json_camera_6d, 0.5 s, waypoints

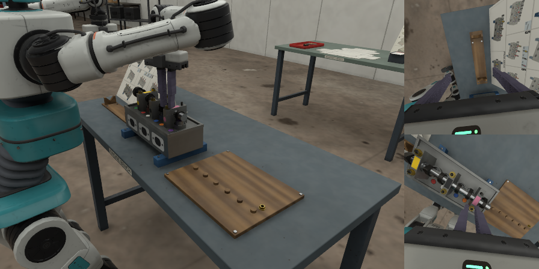R -110 -100 958, -2 90 43, 87 22 -43, 19. L -412 -293 1276, -1 90 43, 80 -25 54, 128. Base. Camera 504, 1 -90 -43
{"right": {"position": [-0.110, -0.100, 0.958], "rotation": [0.485, -0.369, 0.793, 0.874, 0.220, -0.432], "gripper": 0.019}, "left": {"position": [-0.412, -0.293, 1.276], "rotation": [-0.594, -0.352, 0.723, 0.804, -0.250, 0.539], "gripper": 0.128}, "base": [0.000, 0.000, 0.000]}

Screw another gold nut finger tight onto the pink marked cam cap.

{"right": {"position": [-0.110, -0.100, 0.958], "rotation": [0.102, -0.427, 0.899, 0.995, 0.053, -0.088], "gripper": 0.000}, "left": {"position": [-0.413, -0.293, 1.276], "rotation": [-0.594, -0.352, 0.723, 0.804, -0.249, 0.540], "gripper": 0.128}, "base": [0.000, 0.000, 0.000]}
